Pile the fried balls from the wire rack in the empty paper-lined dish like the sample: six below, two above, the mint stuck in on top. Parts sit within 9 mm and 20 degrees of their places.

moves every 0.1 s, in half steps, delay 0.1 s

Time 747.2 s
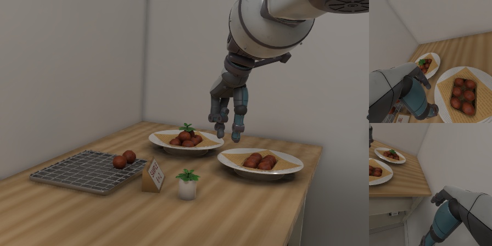C513 R644563570499600500449499586119t521486652i530630654m506630655e704602504 L527572544505599490545489411031t521477653i521407655m509446592e554484417

L386498477504494504500e497504506
L386500477503492503500e496498513
L387504479504492501500
L386506480504494504500
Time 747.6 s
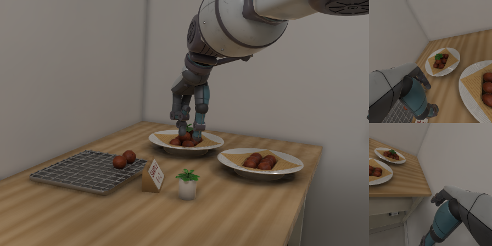C513 R644563570499600500449499586119t521486652i530630654m506630655e704602504 L504572539504600493550492413031t521477653i521407655m509446592e554485418

L386510480504494504500
L389512480504494504500
L401516482504494504500
L420520483504494504500
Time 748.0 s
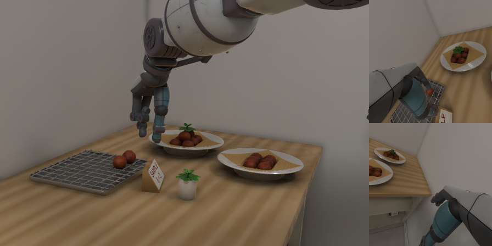C513 R644563570499600500449499586119t521486652i530630654m506630655e704602504 L480573535503600497553496416031t521477653i521407655m509446592e552482425

L442522486504494504500
L462522492504494504500
L480518497
L492512500
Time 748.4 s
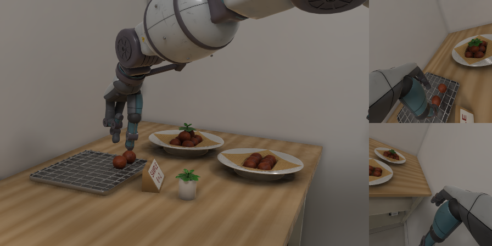C513 R643563570499600500449499586119t521486652i530630654m506630655e704602504 L467578532501600500557499418031t521477653i521407655m509446592e550483431

hold
hold
hold
L500520497t500496500i500505500
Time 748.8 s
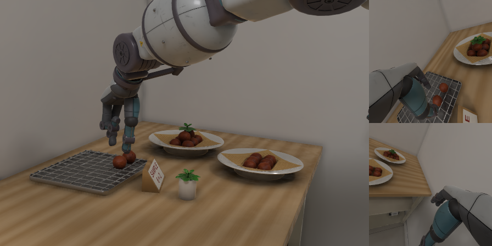C513 R644563570499600500449499586119t521486652i530630654m506630655e704602504 L465579532500600500557500418031t521477653i521407655m509446592e550484432

L499538499t500495500i501506500
L499542499t500495500i501506500
L500532500t500496500i501506500
L500522500t500496500i500506500
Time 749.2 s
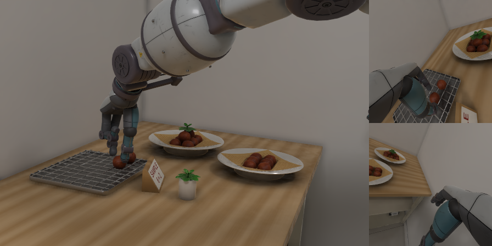C513 R643563570499600500449499586119t521486652i530630654m506630655e704602504 L465585532500600500557500418023t521472653i522413655m509446592e550485434

L501516499i500506500
Lt500496500i501506500
Lt500496500i500501500
Lt500496500
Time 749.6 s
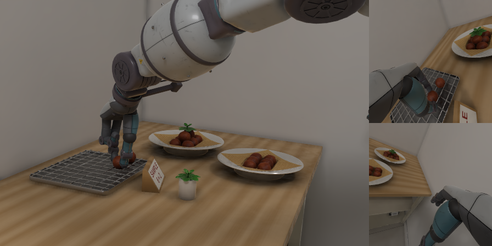C513 R644563570499600500449499586119t521486652i530630654m506630655e704602504 L465588532500600500557500418016t521469653i523418655m509446592e549486435

Lt500498500i500505499
Lt500498499i501507498m500500497
Lt500497499i501507499m500501496
hold
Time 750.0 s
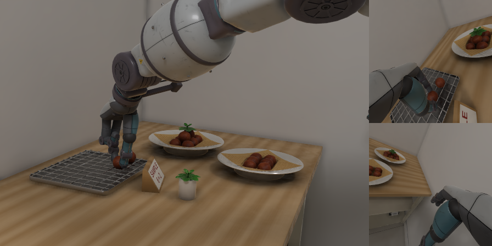C513 R644563570499600500449499586119t521486652i530630654m506630655e704602504 L465588532500600500557500418015t521468653i523420655m509445591e549486435

Lm500500496
L500498500
L500488500
L500474500
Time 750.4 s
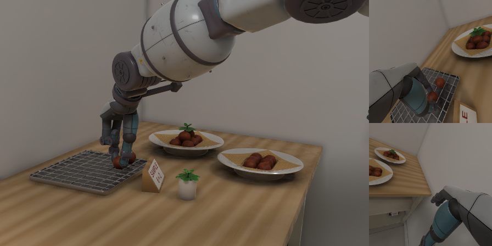C513 R644563570499600500449499586119t521486652i530630654m506630655e704602504 L465588532500600500557500418015t521468653i523421655m509446586e549486435

L501454501
L511440503
L540438506
L569444511
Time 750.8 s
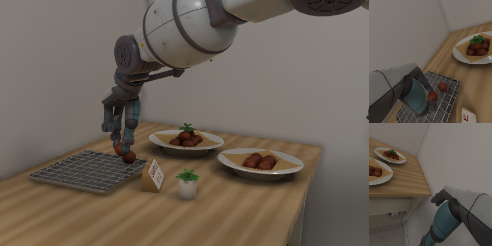C513 R643563570499600500449499586119t521486652i530630654m506630655e704602504 L467578532500600500557500418014t521468653i523421655m509446586e550484432

L592456514
L599470516e518518438
L603482517
L603488517
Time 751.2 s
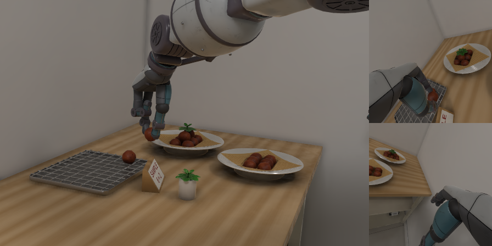C513 R644563570499600500449499586119t521486652i530630654m506630655e704602504 L486570535499600500557500418014t521468653i523422655m509446586e554484419

L603490517
L604494516
L606496517
L604498518
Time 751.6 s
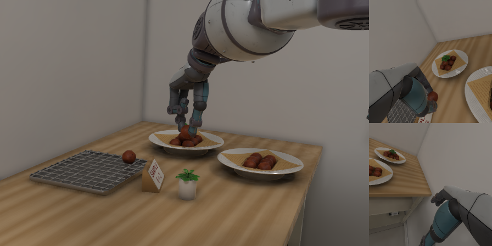C513 R644563570499600500449499586119t521486652i530630654m506630655e703602504 L507568538500600500557500418014t521468653i523422655m509446586e556490411

L603502517t501496499i500503499m500500499
L603504517
L603506517500500500500
L602508516
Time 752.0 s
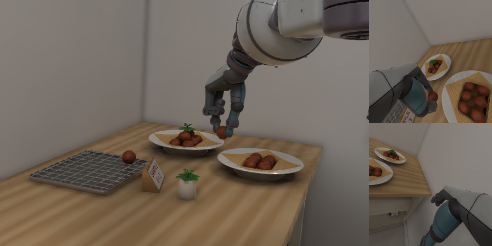C513 R643563570499600500449499586119t521486652i530630654m506630655e704602504 L529569542500600500557500418014t522468653i523421655m509446585e558493408

L592512514
L576514512
L554516509
L537516506
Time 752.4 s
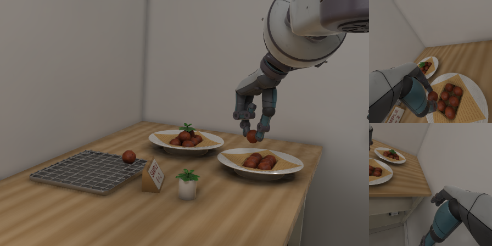C513 R644563570499600500449499586119t521486652i530630654m506630655e704602504 L547571545499600500558500418014t522468653i523421655m509446585e557491410

L520514503e496496507
L510510502e497502506
hold
hold
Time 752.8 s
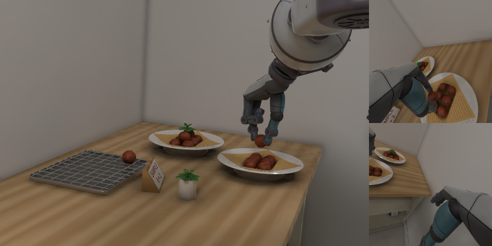C513 R644563570499600500449499586119t521486652i530630654m506630655e704602504 L550574545499600500557500418014t522468653i523421655m509446585e556489412

hold
L501520501
L501542501
L501546501
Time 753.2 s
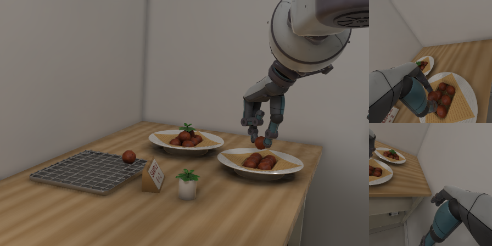C513 R644563570499600500449499586119t521486652i530630654m506630655e703602504 L551576545500600500558500418014t522468653i523421655m509446585e556489413

L501536501
L501524501
L500516500
L500508500
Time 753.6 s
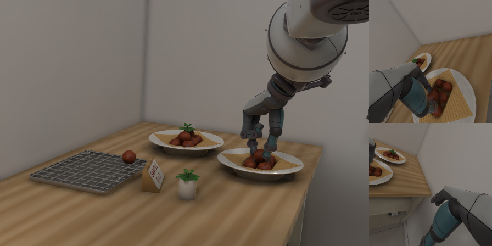C513 R643563570499600500449499586119t521486652i530630654m506630655e704602504 L551583546500600500557500418014t522468653i523421655m509446585e554487416

hold
hold
L500502500t500498500i500501500
Lt500501500i500500501
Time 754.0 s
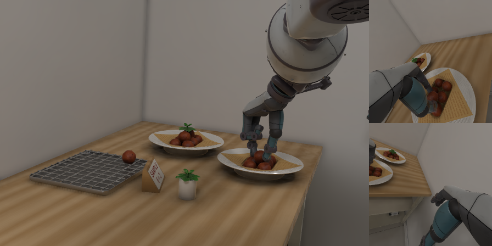C513 R644563570499600500449499586119t521486652i530630654m506630655e704602504 L551584546500600500557500418014t522468653i523422655m509446585e554487417

Li500499500
Lt500501500
L499500499t500501500i500499499
L499496499t500501500i499498500
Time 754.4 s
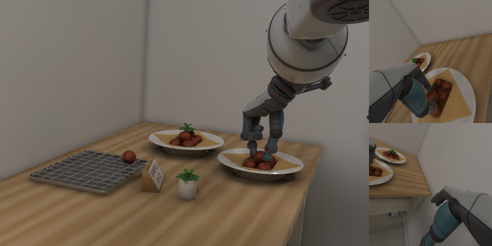C513 R644563570499600500449499586119t521486652i530630654m506630655e704602504 L551584546500600500557500418016t521469653i523421655m509446585e554487417

L500490500t500505500i499494500
L501484501t500508500i499489500m500500503
L499474501t500509500i499489500m500501504
L494464500t500505500m499500506
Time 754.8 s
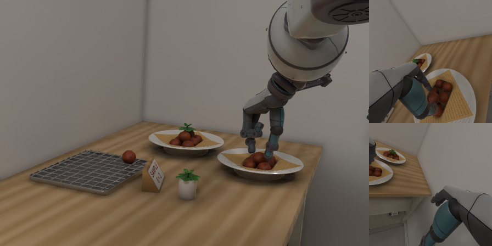C513 R644563570499600500449499586119t521486652i530630654m506630655e703602504 L551582546500600500557500418026t521475653i522412655m509446587e554487416

L472454500t500501500
L448454498m500499503
L422462497
L405472497m500500501
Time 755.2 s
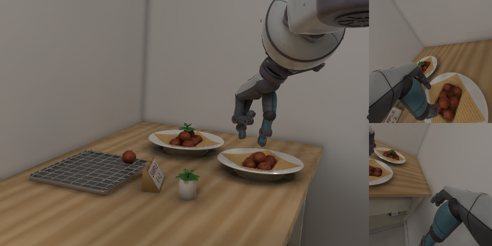C513 R644563570499600500449499586119t521486652i530630654m506630655e703602504 L544572546500600500557500418031t521478653i522407655m509446592e556489412

L397482497
L394488497
L395494496500500500500e494484517
L394494497e491482525
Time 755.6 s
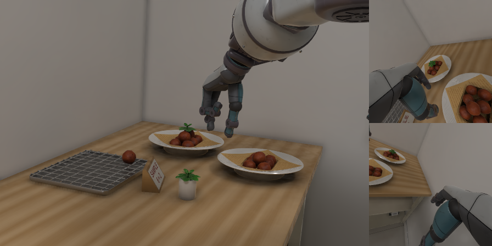C513 R644563570499600500449499586119t521486652i530630654m506630655e704602504 L522569545500600500557500418031t521478653i522407655m508446593e556487413

L394500497
L395502498
L397508497
L397510497
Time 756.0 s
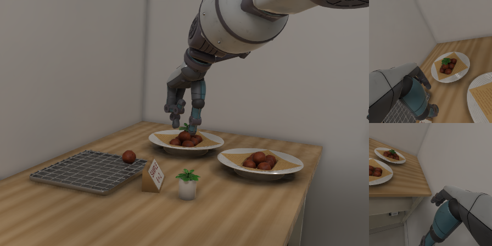C513 R643563570499600500449499586119t521486652i530630654m506630655e704602504 L500569545501600500557500418031t521478653i522407655m508446593e554482419

L395514496
L397520497
L411528497
L429530499
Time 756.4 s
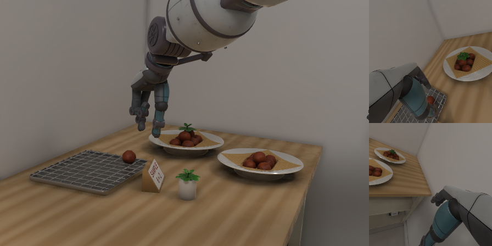C513 R644563570499600500449499586119t521486652i530630654m506630655e704602504 L479572544501600500557500418031t521478653i522407655m508446593e551478431

L453530498
L470528498
L486520500
L494512500
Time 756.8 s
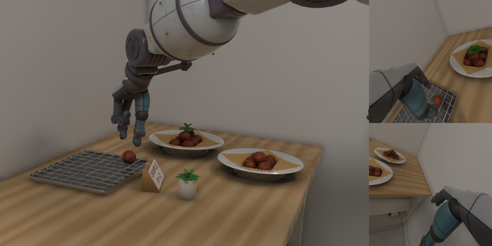C513 R643563570499600500449499586119t521486652i530630654m506630655e704602504 L470578544500600500557500418031t521478653i522407655m508446593e549481439

L500504500
hold
hold
hold
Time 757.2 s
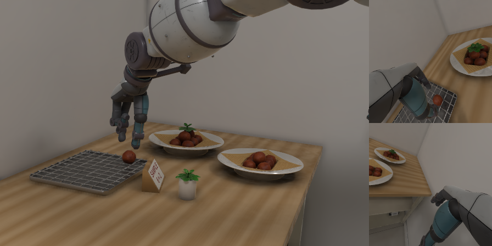C513 R644563570499600500449499586119t521486652i530630654m506630655e704602504 L470579544500600500557500418031t521478653i522407655m508446593e549481440

L500520500t500497500i500504500
L501536499t500495500i500506500
L501542499
L501532501t500496500i501506500
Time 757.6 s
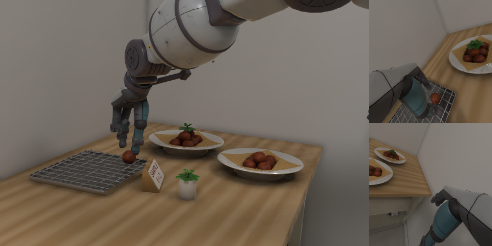C513 R644563570499600500449499586119t521486652i530630654m506630655e704602504 L470584544500600500557500418026t521475653i522411655m508446592e549482441

L501522501t500497500i501506500
L500514500t500497500i501506500
Lt500496500i500506500
Lt500496500i500501500
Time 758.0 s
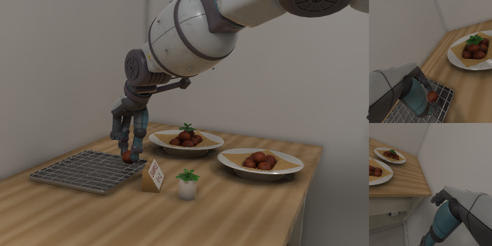C513 R644563570499600500449499586119t521486652i530630654m506630655e704602504 L470588544500600500557500418019t522471653i523417655m508446592e548484443

L501502499t500496500
L501502499t500501500i500502499
Lt500498500i501507499m500500499
Lm500500496
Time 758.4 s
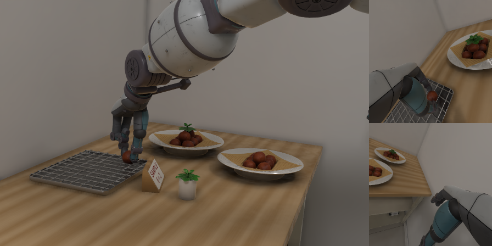C513 R644563570499600500449499586119t521486652i530630654m506630655e704602504 L470588544500600500557500418017t522469653i523418655m508446593e548484443

Lt500497499i501505499
Lm500500496
L500498500m500500497
L500488500m500500497
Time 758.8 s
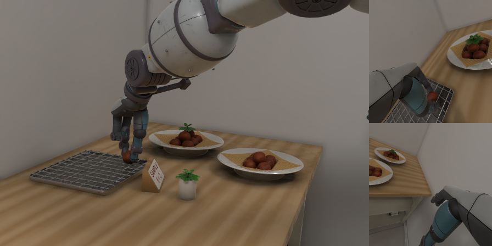C513 R644563570499600500449499586119t521486652i530630654m506630655e704602504 L470588544500600500557500418015t521469653i524421655m509446588e548484443

L500472500
L507452502
L521438502499500499500
L552436508
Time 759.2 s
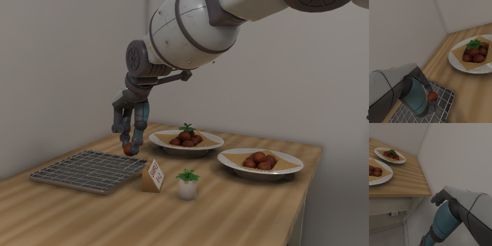C513 R643563570499600500449499586119t521486652i530630654m506630655e704602504 L471581544500600500557500418015t521469653i524421655m509446586e549482441

L585448510
L606462514499500499500e513484448
L613474516497500497500e512492455
L613484516e509502463
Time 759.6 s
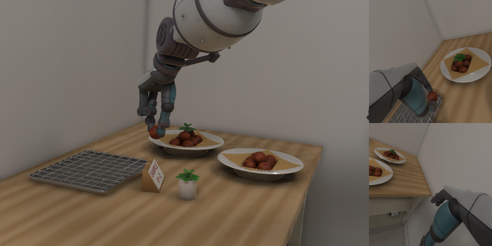C513 R644563570499600500449499586119t521486652i530630654m506630655e704602504 L489571546500600499558499418015t521469653i524421655m509446586e551477431

L613490516497500497500
L614494514497500497500
L616494516497500497500
L616498516
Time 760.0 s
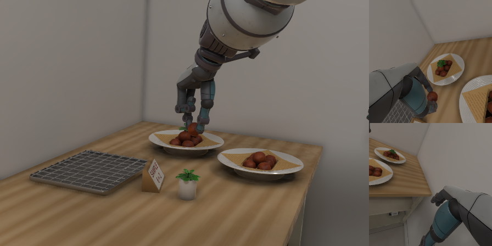C513 R643563570499600500449499586119t521486652i530630654m506630655e703602504 L512569549501600498558498418015t521469653i524421655m509446586e553477424

L616502516497502497500
L614506517497502497500t502497500i500502500
L610508516497500497500e497490517
L599510513497500497500e495490521
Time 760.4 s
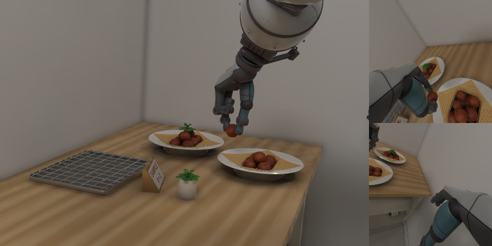C513 R644563570499600500449499586119t521486652i530630654m506630655e703602504 L536570552502600496557496418015t522468653i524421655m509446586e553476423

L583514511t500496499i500504499e495488524
L562516509499500496500e495486527
L542520506e495494521
L523512503
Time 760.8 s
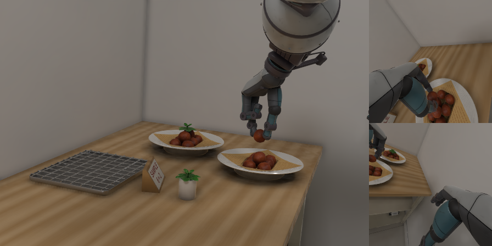C513 R644563570499600500449499586119t521486652i530630654m506630655e703603504 L552573554503600495558494418014t523468653i523421655m509446586e553474428

L510510502499502499500
hold
L500502500
hold
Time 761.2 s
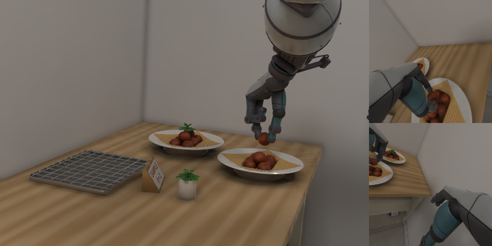C513 R644563570499600500449499586119t521486652i530630654m506630655e703602504 L554574554504600494557493418014t522468653i523421655m509446586e552473430

hold
L497516500
L496534501
L497540503
L499532501
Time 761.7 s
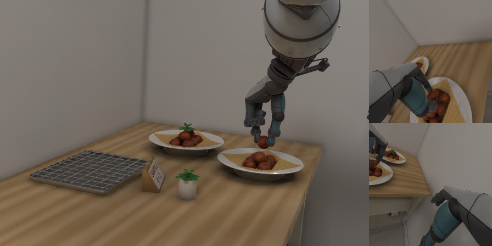C513 R644563570499600500449499586119t521486652i530630654m506630655e703602504 L554578554504600494557493418014t522468653i523421655m509446586e552474432

L500524500
L500516500
L500508500
hold
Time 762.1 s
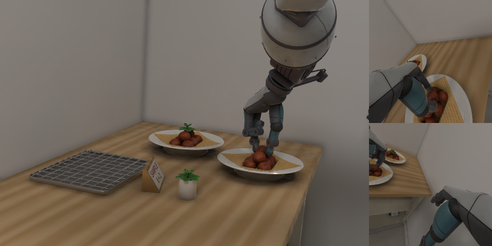C513 R644563570499600500449499586119t521486652i530630654m506630655e703602504 L554583555504600494557493418014t522468653i523421655m509446586e551474434

hold
hold
L500502500t499498500
Lt500499500i500501500
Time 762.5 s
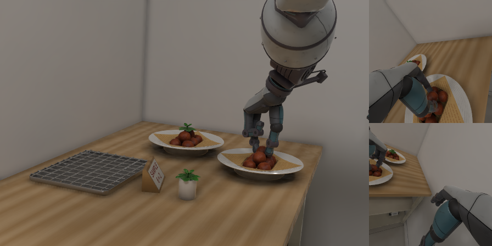C513 R644563570499600500449499586119t521486652i530630654m506630655e703602504 L554583555504600494557493418014t522468653i523421655m509446586e551475434

L500502500t501500500i500499500
Lt501500500
L500500500t500501500i500499500
L500496500t500501500i500498500
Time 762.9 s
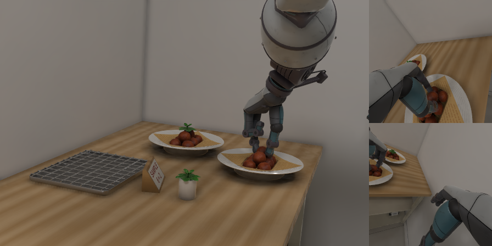C513 R644563570499600500449499586119t521486652i530630654m506630655e703602504 L554584555504600494557493418015t523469653i523420655m509446586e551475434

L500490500t500503500i500496500
L500484500t500507500i499491500m500500502
L499472499t499510500i498488500m500501504
L494462494500502500500t499511500i498488500m500501504
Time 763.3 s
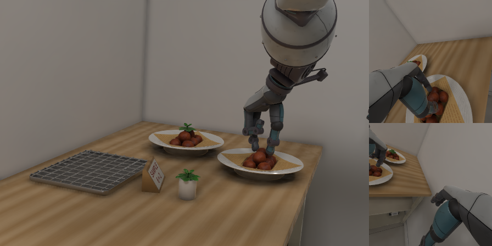C513 R643563570499600500449499586119t521486652i530630654m506630655e703602504 L554582555504600494557493418021t522472653i523416655m509446586e551474433

L481456477t499512500i499489500m500500504
L464458457501504501500t500509500i500491500m500499503
L451468438503506500500t500505500m500499503
L443476430503508500500t500501500
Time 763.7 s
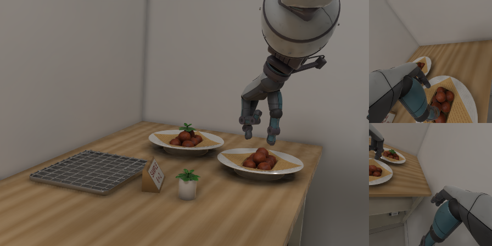C513 R644563570499600500449500586119t521486652i530630654m506630655e703602504 L550573550503600495555494417042t521486653i521401655m509446591e553477423

L442486428503510500500
L443490430501510501500t500499500e545638412
L440496427501510501500
L435496421500512503500
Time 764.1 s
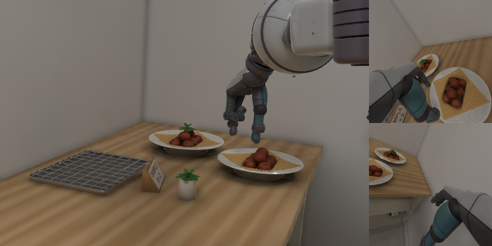C513 R643563570499600500449499586119t521486652i530630654m506630655e703602504 L538570536503600497550496413044t521487653i522398655m509446593e561505401

L432498418503512503500
L432500418503512503500
L433506417501512501500e542554465
L432506418501512501500e536540471
